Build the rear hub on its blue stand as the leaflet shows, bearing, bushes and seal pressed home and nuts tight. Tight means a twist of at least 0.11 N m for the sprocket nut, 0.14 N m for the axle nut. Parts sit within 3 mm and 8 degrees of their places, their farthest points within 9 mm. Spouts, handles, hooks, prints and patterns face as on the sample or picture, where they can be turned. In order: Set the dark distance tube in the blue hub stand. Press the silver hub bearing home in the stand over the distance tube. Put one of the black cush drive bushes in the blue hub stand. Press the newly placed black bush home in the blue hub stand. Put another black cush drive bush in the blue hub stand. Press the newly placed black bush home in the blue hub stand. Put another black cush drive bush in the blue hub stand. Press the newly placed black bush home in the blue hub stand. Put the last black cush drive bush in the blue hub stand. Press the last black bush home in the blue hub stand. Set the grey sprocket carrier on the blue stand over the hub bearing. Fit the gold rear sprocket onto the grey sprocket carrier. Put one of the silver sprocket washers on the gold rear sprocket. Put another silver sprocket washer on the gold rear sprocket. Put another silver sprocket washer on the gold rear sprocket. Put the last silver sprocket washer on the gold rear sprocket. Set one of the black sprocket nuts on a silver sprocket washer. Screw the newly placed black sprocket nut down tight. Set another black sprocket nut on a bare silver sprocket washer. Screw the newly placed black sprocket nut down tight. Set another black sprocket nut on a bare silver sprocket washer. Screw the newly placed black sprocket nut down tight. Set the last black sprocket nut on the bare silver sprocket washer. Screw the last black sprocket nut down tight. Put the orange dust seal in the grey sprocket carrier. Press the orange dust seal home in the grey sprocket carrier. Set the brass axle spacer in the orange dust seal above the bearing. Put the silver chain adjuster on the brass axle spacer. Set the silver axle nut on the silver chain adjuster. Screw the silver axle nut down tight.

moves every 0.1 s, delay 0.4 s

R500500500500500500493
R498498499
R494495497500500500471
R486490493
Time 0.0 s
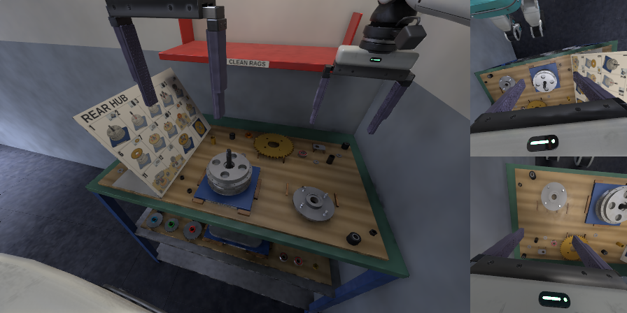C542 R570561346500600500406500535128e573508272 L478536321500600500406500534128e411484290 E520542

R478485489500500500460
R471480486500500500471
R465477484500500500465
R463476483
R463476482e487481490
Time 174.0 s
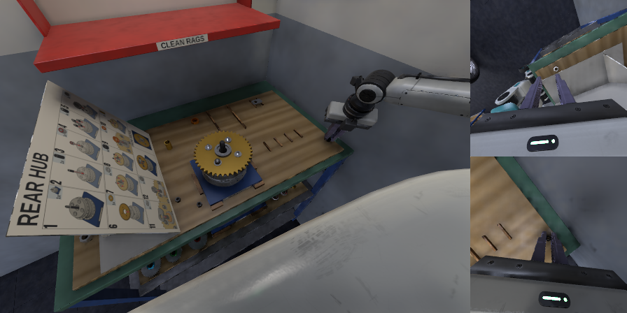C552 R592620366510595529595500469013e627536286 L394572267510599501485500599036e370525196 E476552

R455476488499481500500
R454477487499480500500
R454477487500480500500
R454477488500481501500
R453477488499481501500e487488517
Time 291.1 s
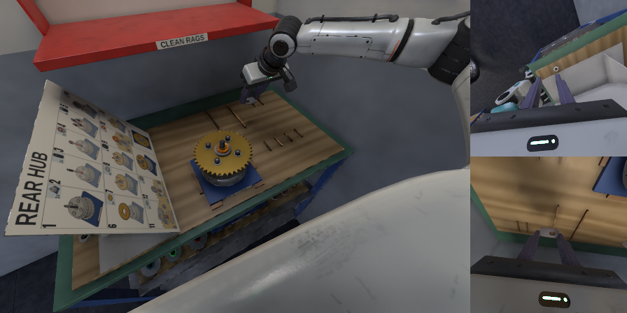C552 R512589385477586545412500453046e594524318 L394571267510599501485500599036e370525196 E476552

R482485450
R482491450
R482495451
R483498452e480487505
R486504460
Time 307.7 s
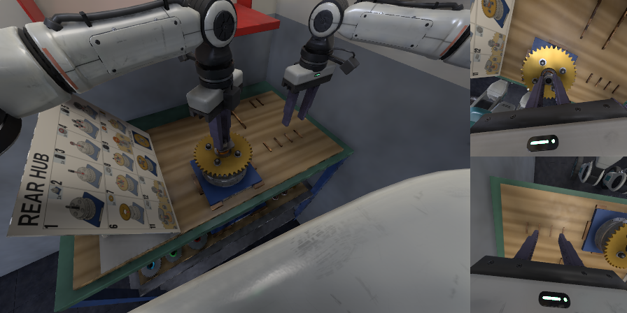C552 R548592358500600500412500453053e606525310 L492586328500600500568500573023e437522277 E476552

L500501500500554500500
L500501500500550500500e500500500
L500501500500542500516
L500501500500525500500
hold
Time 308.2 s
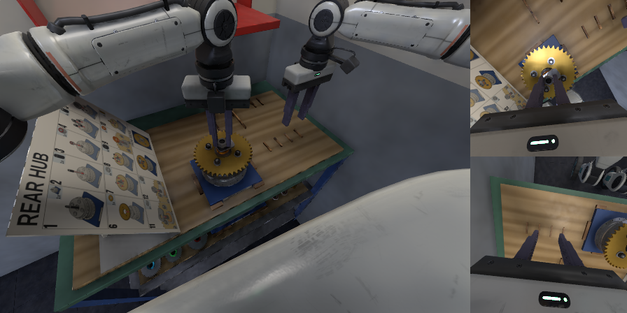C552 R548592358500600500412500453053e606525310 L492586328500600500598500478023e437524278 E476552

hold
hold
hold
L500499500500497500500
L500499500500482500500
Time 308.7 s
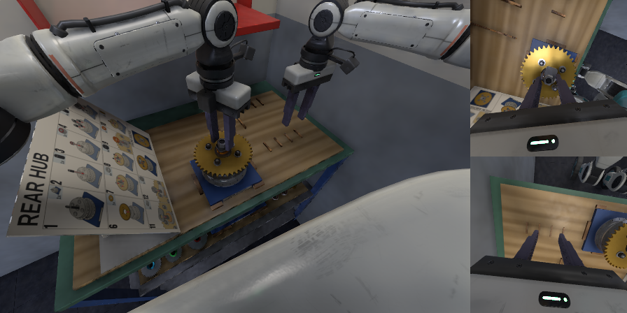C552 R548592358500600500412500453053e606525310 L492587328500600500581500442039e437524278 E476552

L500500500500465500500
L500500500500454500500
L500500500500449500500e498495498
L500500500500447500500
L500499500500446500500
L500500500500446500500e499497499
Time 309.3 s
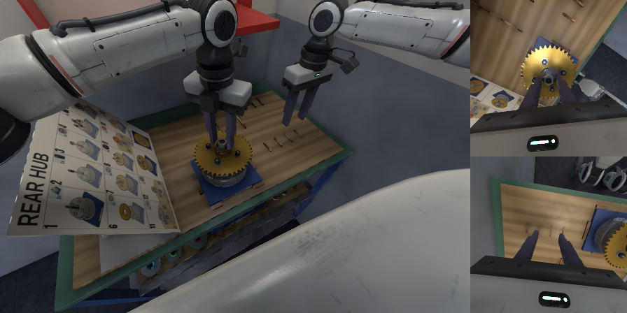C552 R548592358500600500412500453053e606525310 L492587328500600500597500475039e437524278 E476552

L499501500500446500500
L500500500500445500500e500495499
L500500500500445500500
L500499500499446500500
L500500500499446500500e502495499
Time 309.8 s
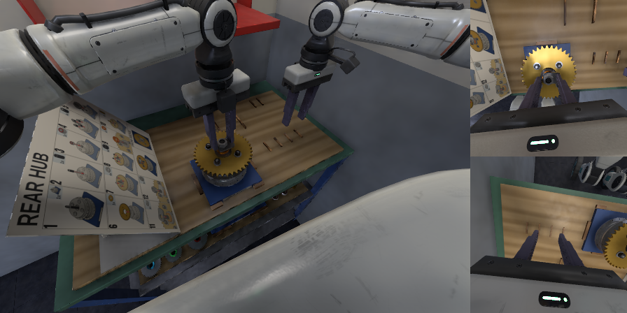C552 R548592358500600500412500453053e606525310 L492586328500600500578500562039e437522277 E476552

L500500500500446500500
L500500500500446500500
L500500500500446500500e502495500
L500500500500446500500
L500499500500446500500
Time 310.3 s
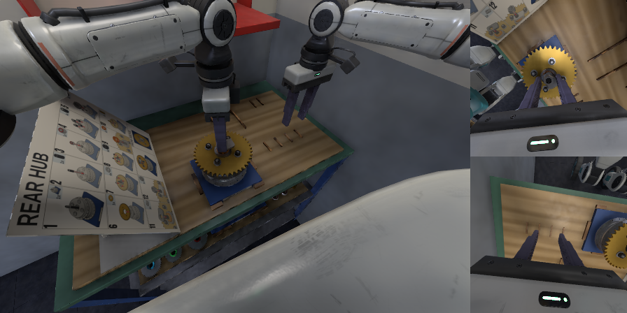C552 R548592358500600500412500453053e606525310 L492586328500600500475500597039e437519277 E476552

L500500500499446500500e503494499
L500500500499446500500
L500500500500446500500
L500500500500446500500e501493498
L500500500500446500500
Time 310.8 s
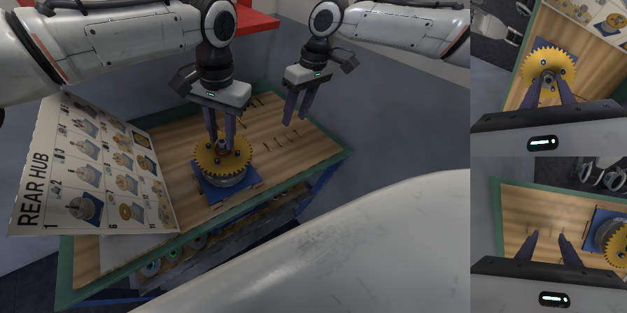C552 R548592358500600500412500453053e606525310 L492586328500600500404500527039e438517277 E476552

L501499500500446500500
L500500500500447500500e503492498
L500500500500451500500
L500499500500458500500
L500500500500476500500
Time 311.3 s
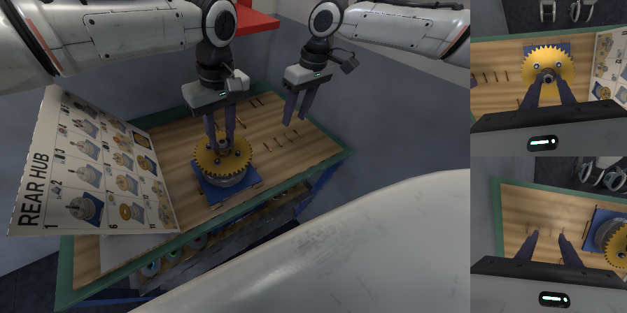C552 R548592358500600500412500453053e606525310 L492587328500600500428500431039e439514276 E476552

L500500500500492500500
hold
L500500500500500500461
hold
hold
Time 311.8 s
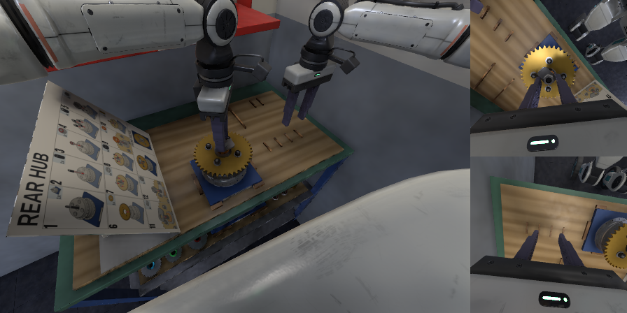C552 R548592358500600500412500453053e606525310 L492586328500600500490500401039e440511275 E476552

hold
hold
hold
hold
hold
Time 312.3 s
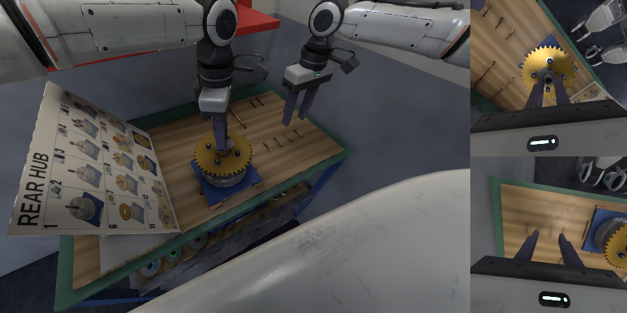C552 R548592358500600500412500453053e606525310 L492586328500600500490500400023e440511275 E476552

L500500500500518500500
L500500500500537500500e497504500
L500500500500547499500
L500500500500552500500e497505501
L500500500500554500500
L500500500500554500500
L500500500500554500500e499505501
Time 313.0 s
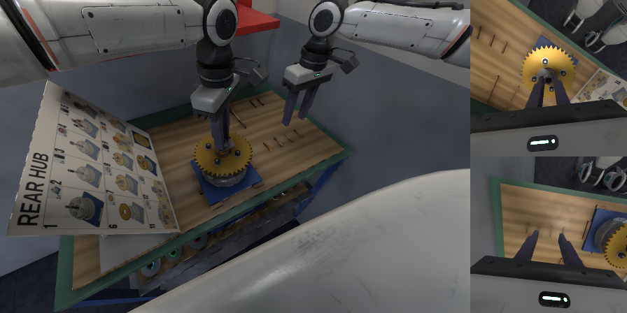C552 R548592358500600500412500453053e606525310 L492586328500600500455500411023e439512275 E476552

L500500500500554500500
L500500500500554500500
L500500500500554500500e499504501
L500500500500554500500
L500500500500555500500
